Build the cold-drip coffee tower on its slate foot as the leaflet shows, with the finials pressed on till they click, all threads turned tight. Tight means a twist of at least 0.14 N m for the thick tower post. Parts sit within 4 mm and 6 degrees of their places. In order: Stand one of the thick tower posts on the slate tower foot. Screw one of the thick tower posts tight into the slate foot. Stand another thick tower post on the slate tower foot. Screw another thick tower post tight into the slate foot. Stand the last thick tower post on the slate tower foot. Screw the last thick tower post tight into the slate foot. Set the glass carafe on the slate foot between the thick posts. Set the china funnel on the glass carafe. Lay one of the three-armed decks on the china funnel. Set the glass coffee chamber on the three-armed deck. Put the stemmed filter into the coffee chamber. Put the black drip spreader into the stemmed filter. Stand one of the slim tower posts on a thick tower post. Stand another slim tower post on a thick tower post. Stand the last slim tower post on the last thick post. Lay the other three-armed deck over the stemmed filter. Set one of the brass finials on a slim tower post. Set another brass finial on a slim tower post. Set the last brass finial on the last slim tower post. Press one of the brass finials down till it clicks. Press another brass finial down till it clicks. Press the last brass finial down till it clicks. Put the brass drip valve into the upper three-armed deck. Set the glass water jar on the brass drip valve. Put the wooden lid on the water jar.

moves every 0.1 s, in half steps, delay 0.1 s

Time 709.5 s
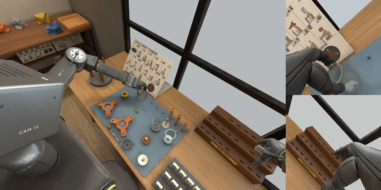C551 R608620283500600500566500575081t513490603i518589604m503590605r489590602l476588586e558590201 L505680403500600500431500428041t513487604i520433605m505433605r492467552l483467547e423599383

L496478502500498500500r500500498l500500498
L494454508500496500500t501481496r500500498l500500498
L482428524500490500500
L469410544500486500500r500500498l500499498
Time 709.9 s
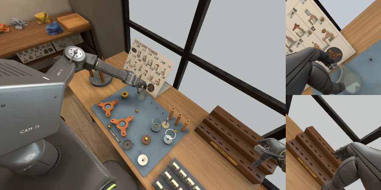C551 R608620283500600500566500575081t513490603i518589604m503590605r489590602l476588586e558590201 L505674405500600500432500426040t513486605i520434606m505433605r492467550l483467545e420596383

L455408565500480500500e462454501
L445414579500476500500e460458499
L439424589500472500500i499510498r499499499l500499499e462464497
L435432595500472500500
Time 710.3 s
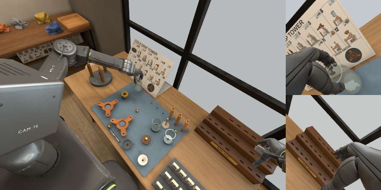C551 R608620283500600500566500575081t513490603i518589604m503590605r489590602l476588586e558590201 L496659417500600500443500418040t513486605i520434606m505433605r492467549l482466543e413589383

L433438597500472500500
L429442595500470502500
L421446591502470502500i499509499r500499499l500499500
L415450587502470502500e474490496
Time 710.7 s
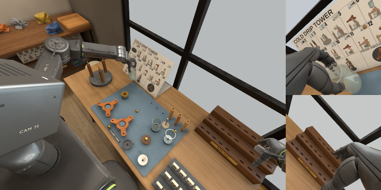C551 R608620283500600500566500575081t513490603i518589604m503590605r489590602l476588586e558590201 L484649434500600499458499409040t513486605i520434605m505434605r491466548l482465543e407586383

L405454579502470500500e466488494
L397458571500470500500
L389462560500470500500
L383468550500470500500
